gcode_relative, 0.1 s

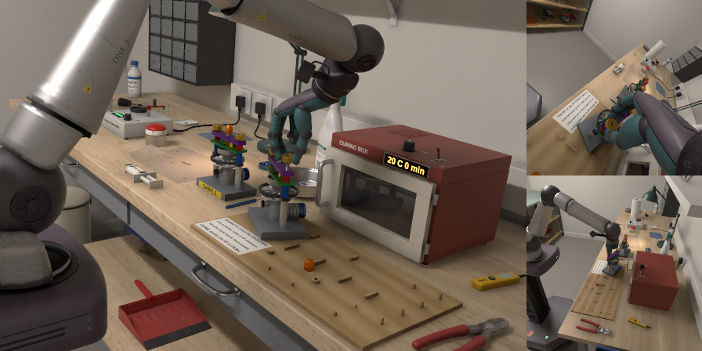R 549 56 177, -1 1 -100, -17 99 1, 17, tips 15 31 124, 24 64 125, 6 64 125, -10 43 56, -22 42 51. Base. Camera -97 -702 456, 58 75 -31, 80 -59 7

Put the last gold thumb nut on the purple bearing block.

G91 G1 X1.0 Y0.9 Z0.2 A0.0 B0.0 C0.0 S2.3
